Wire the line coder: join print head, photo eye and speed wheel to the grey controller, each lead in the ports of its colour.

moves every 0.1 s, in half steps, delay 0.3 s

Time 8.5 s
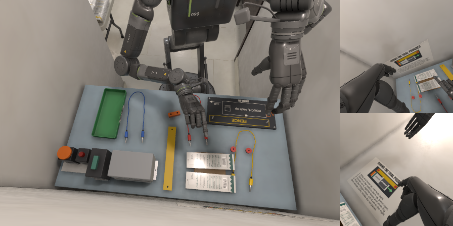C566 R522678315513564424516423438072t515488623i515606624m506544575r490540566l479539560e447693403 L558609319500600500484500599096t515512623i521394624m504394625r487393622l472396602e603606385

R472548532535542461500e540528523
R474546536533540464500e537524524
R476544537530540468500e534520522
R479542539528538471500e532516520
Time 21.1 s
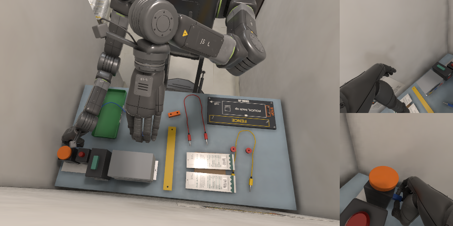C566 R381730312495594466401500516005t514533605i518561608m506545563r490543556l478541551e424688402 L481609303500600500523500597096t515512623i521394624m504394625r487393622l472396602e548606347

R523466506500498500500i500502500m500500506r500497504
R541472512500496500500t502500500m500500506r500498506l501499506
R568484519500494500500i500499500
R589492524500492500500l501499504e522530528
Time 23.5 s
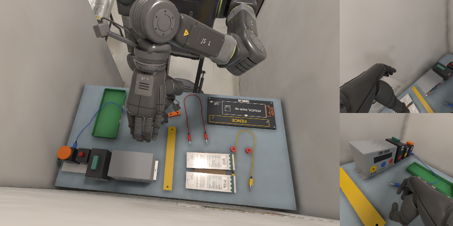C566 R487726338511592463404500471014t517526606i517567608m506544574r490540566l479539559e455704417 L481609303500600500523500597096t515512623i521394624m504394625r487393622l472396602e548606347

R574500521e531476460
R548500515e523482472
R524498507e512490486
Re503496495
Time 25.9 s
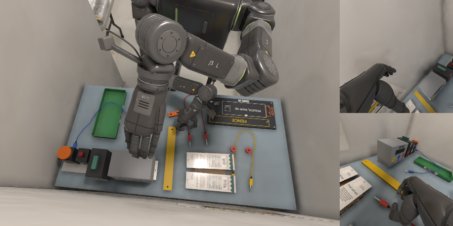C566 R517727331509592462403500477014t517526606i517567608m506544574r490540566l479539559e474698399 L481609293500600500534500594096t515512623i521394624m504394625r487393622l472396602e552606330

R512530484504504501500e509484477
R516546474507504500500e515476469
R516554474506504502500t500502501i500497500e517474466
R510548483504502501500t501505501i501495500e513478472
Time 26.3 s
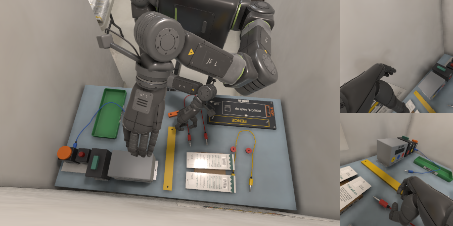C566 R518729330508593463403500477014t517526606i517567608m506544574r490540566l479539559e475696396 L481609294500600500534500594096t515512623i521394624m504394625r487393622l472396602e552606331

R503538495i501495500e502486484
R499520502i501495500e497494493
Rt500502500i501495500
R499498502i500495500
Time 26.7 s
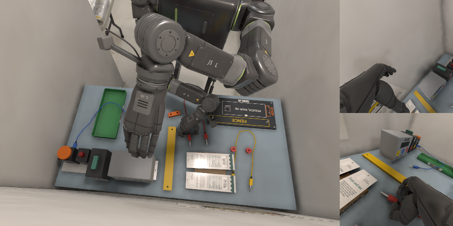C566 R520740326507594467402500480009t518529607i518564608m506544574r490540566l479539559e477692391 L481609294500600500534500594096t515512623i521394624m504394625r487393622l472396602e552606331

Ri500499499
Rt500502498i500497498m500500499
R500498503t500506496i501494496m500500497r500500497l500500498
R500494503t501508495i502491495l501500497
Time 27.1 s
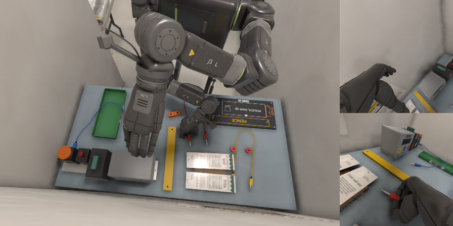C566 R520742326507594467402500480005t518532607i518559608m506544574r490540566l479539559e477692391 L481609294500600500534500594096t515512623i521394624m504394625r487393622l472396602e552606330

R499480502m500500497r500500497e492490487
R494464501t501508497i502490496m500500497r500500497l501501497e482480477
R480450503m500500497r500500497e467478474
R462442505m500500497r500500497l500500498e448474473
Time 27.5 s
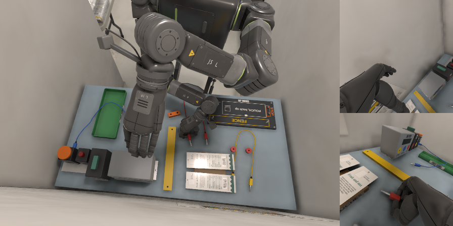C566 R520741326507594467402500480002t518533605i519558607m506544571r490540563l479539557e476691390 L481609294500600500534500594096t515512623i521394624m504394625r487393622l472396602e552606330

R439440506500502500500m500500497r500500497l500500498e430474477
R422438506500504500500e415458471
R415446506500508500500m500500497r500501498l500501498e406432460
R410456505500510500500e408424464
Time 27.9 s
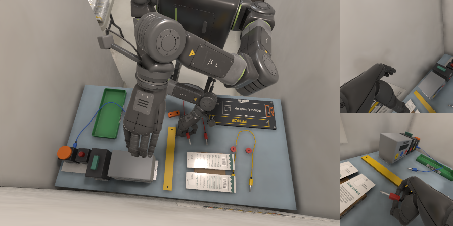C566 R515730326507594466402500480002t518534606i520558608m506544567r490540560l479539554e466686384 L481609294500600500534500594096t515512623i521394624m504394625r487393622l472396602e552606330

R404472503502512501500e415450489
R403488502502512501500i501490494m500501498r499501499l500501499e424478514
R398496501500514500500e427488527
R397498500500514500500e429488531
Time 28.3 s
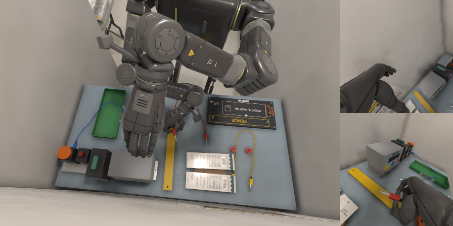C566 R496720327505594466401500485002t518534606i520558608m506544564r490541558l479540552e446673379 L481609294500600500534500594096t515512623i521394624m504394625r487393622l472396602e552606330

R397500500500516500500r500501499l500501499e435488532
R398500499500516500500e438486535
R398500499500514500500e440484536
R400500500500514500500e444484537
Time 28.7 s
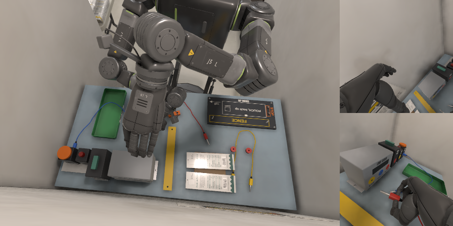C566 R474720327502594466400500495003t518534606i519558608m506545562r490542557l478541551e431670386 L481609294500600500534500594096t515512623i521394624m504394625r487393622l472396602e552606330

R398500501500514503500e449484537
R400502500500512503500e454484536
R405512492500510500500e462486532
R408524484500510500500e473490525
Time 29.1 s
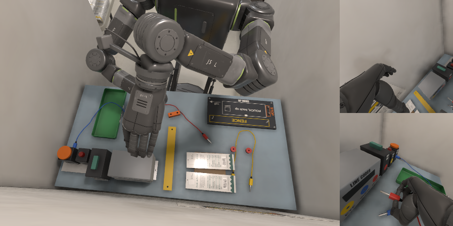C566 R451720327498594466400500507003t518534606i519558608m506545562r490542556l478542551e419667394 L481609294500600500534500594096t515512623i521394624m504394625r487393622l472396602e552606330

R420532478
R430536475
R451528475
R472516477
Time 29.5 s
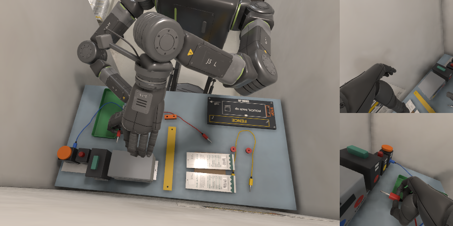C566 R430724325495594467401500514003t518534606i519558608m506545562r490542556l478542551e413665399 L480609294500600500534500594096t515512623i521394624m504394625r487393622l472396602e552606330

R492504487
R500498497
hold
hold
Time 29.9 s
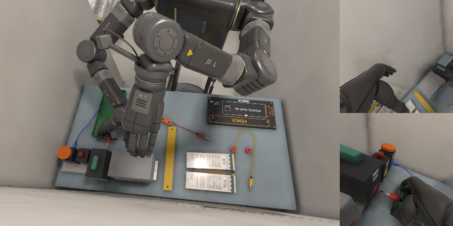C566 R421730320495594467401500514003t518534606i519558608m506545562r490542556l478542551e413666399 L480609294500600500534500594096t515512623i521394624m504394625r487393622l472396602e552606331

hold
hold
hold
hold
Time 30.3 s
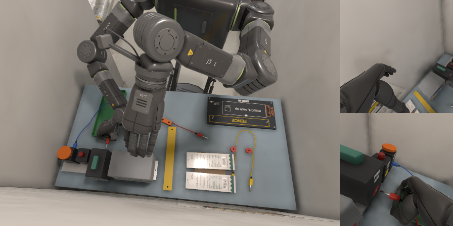C566 R421730319495594466401500514003t518534606i519558608m506545562r490542556l478542551e413666399 L480609294500600500534500594096t515512623i521394624m504394625r487393622l472396602e552606330

hold
R505496493
R505496486500498500500
R503496485
R502496487
R503496490t502508497r500501500
R500496493
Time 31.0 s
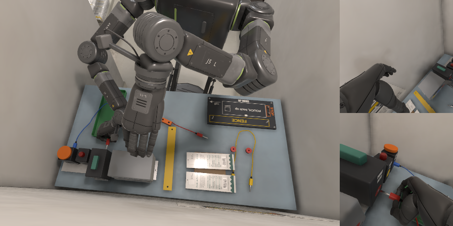C566 R421730317495594467401500513003t518534606i519558608m506545562r490542556l478542551e414666398 L480609294500600500534500594096t515512623i521394624m504394625r487393622l472396602e552606331

hold
hold
R502498501
hold
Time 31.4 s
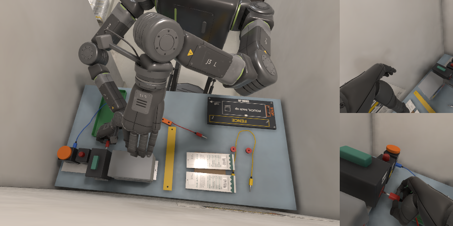C566 R421730315495594467401500513003t518533606i519558608m506545562r490543556l478542551e415666397 L480609294500600500534500594096t515512623i521394624m504394625r487393622l472396602e552606331

R503498500t502511495i502488492m500500501
R502496494500502500500t503519489i504481486r500500501l501499501
R502496487500506500500t504524485i505477481
R502496484i505476481r499500500
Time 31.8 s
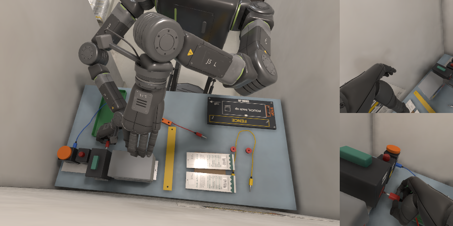C566 R421730315495594466401500513003t518533606i519558608m506545563r490543556l478542551e415666396 L480609294500600500534500594096t515512623i521394624m504394625r487393622l472396602e552606331

R500496483t504526484i506476481r500500499
R501494478l500501499
R500494476m500500499e514490480
R503494475
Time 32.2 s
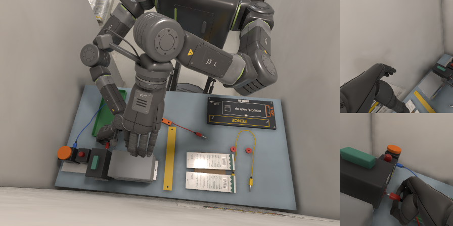C566 R421730313495594467401500516002t518534606i518558608m506545563r490543557l479541552e418666394 L480609295500600500534500594096t515512623i521394624m504394625r487393622l472396602e552606331

R504494473
R505494476
R506494482
R506494485
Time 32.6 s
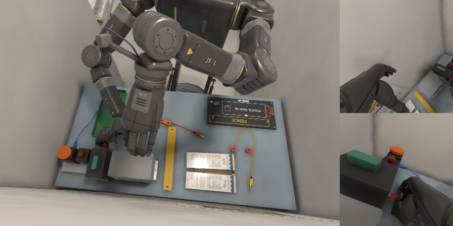C566 R420730309494594467401500516001t516535606i518558608m506545562r490543556l478542551e420665391 L480609295500600500534500594096t515512623i521394624m504394625r487393622l472396602e552606330

hold
Rt505525483i506475481
hold
R506494487t504519488i505480486
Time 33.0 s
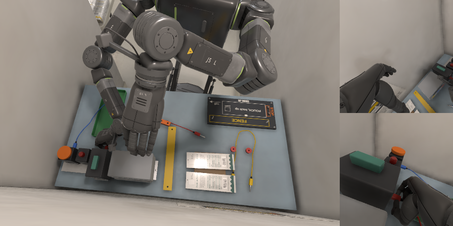C566 R420730308494594467401500517001t516535606i518558608m506545562r490543556l478542551e421665390 L480609295500600499534500594096t515512623i521394624m504394625r487393622l472396602e552606330

R505496493t502507497i502492496
R504496498t500499500i500499500
R503498502t501498500i500501500
R504498505t501497501i500501500
Rt501497501i500501499 L503498502
R504494505t500494500i499506499m500500502r500499501l500499501
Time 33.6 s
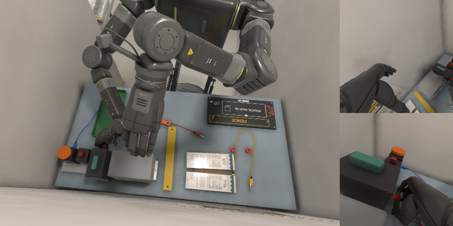C566 R420730308494594466401500516003t515534606i518560609m506545562r490543556l478542551e420665391 L481609294500600500534500594096t515512623i521394624m504394625r487393622l472396602e553606330

R504484505t501495500i499507499m500499506r500498504
R505472503t501497500i499506499m500498507r500499504l501498505
R515470503500496500500i500502500m500499507r500499507l500499504
R527474507500490500500i500499500m500500506l501499506
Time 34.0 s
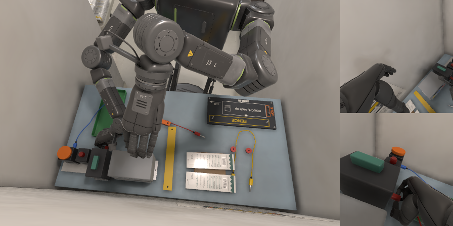C566 R421729309495594467401500516010t516529606i518564608m506545564r490542557l478542551e419665392 L480609294500600500534500594096t515512623i521394624m504394625r487393622l472396602e553606330

R546482511500484500500r500499505
R564488516502480501500r500500502l501499503e497498500
R579494520502476501500m500500501r500500501e501500498
R587496520500472500500r500500501l500500501e504504498
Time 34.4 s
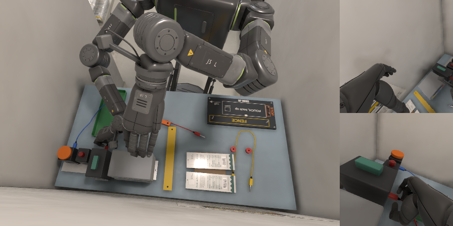C566 R424724310496594466401500511013t517527606i517567608m506543572r490541564l479540557e418663393 L480609294500600500534500594096t515512623i521394624m504394625r487393622l472396602e552606330

R588500521500470500500l500500501e506508499
R587502523500468500500e510508497
R588504521500468500500e511508495
R588504521498466499500e512508494
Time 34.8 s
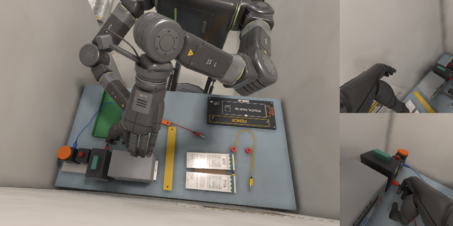C566 R442723314502594467400500492012t517527606i517567608m506543574r490540566l479539559e418664392 L481609294500600500534500594096t515512623i521394624m504394625r487393622l472396602e552606330

R590508522501464498500
R588510521500462500500
R587510520500464500500
R587510520500464500500e519506487
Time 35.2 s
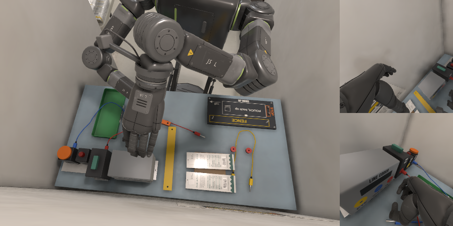C566 R461725318511594468405500468012t517527606i517567608m506543574r490540566l479539560e421666391 L481609294500600500534500594096t515512623i521394624m504394625r487393622l472396602e552606330

R587508520498464499500e520504485
R588510521498464499500e523506485
R587510523501466498500e528510485
R587510520500468500500e532510483
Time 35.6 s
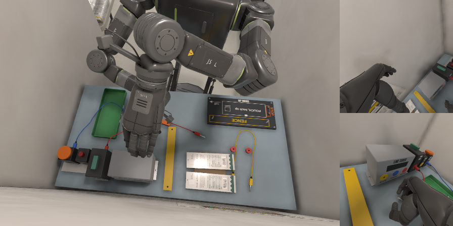C566 R480727322519594472418500443012t517527606i517567608m506543574r490540566l479539560e425668388 L481609294500600500534500594096t515512623i521394624m504394625r487393622l472396602e552606330

R588510521500468500500e537510482
R587510520500472500500e540510482
R587510520500474500500e544512482
R585510521500476500500e547514482
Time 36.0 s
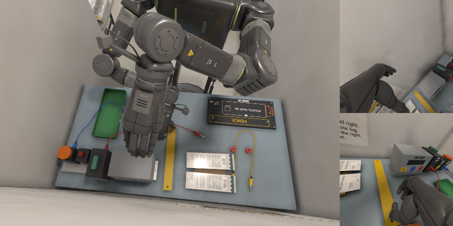C566 R499730326525594478434500425012t517527606i517567608m506543574r490540566l479539560e432670385 L481609294500600500534500594096t515512623i521394624m504394625r487393622l472396602e552606330

R579508520498482499500e548514485
R567508516498490499500e545512488
R547508509500494500500
R528508503
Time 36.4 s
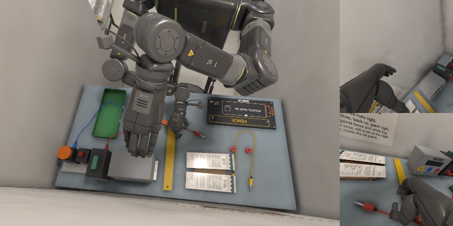C566 R517732330529594483450500414012t517527606i517567608m506543574r490540566l479539560e443673381 L481609294500600500534500594096t515512623i521394624m504394625r487393622l472396602e552606330

R514504500
hold
R499498502
hold
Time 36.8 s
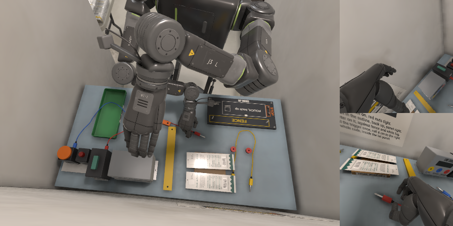C566 R527735332530594484453500412012t517527606i517567608m506543574r490540566l479539560e449675379 L481609294500600500534500594096t515512623i521394624m504394625r487393622l472396602e552606330

hold
hold
hold
R499498502
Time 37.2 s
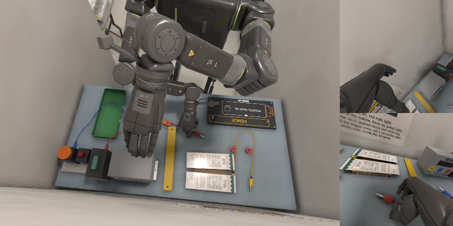C566 R526735332530594484453500412012t517527606i517567608m506543574r490540566l479539560e449675379 L481609294500600500534500594096t515512623i521394624m504394625r487393622l472396602e552606330

hold
R499498502
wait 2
R510510497
R517522493500498500500
R517526493
R512524494500498500500t500503500i500497500
R508518499t501505500i501495500
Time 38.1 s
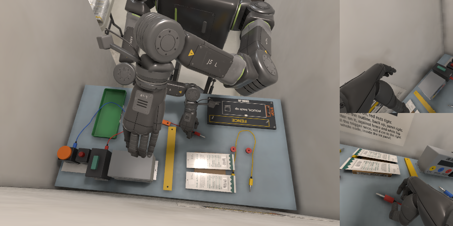C566 R528737331530594484454500411012t517527606i517567608m506543574r490540566l479539560e451676380 L481609294500600500534500594096t515512623i521394624m504394625r487393622l472396602e552606330

R502510501
Rt500503500i500495500
R499500502i500495500
Rt500501500i501495500
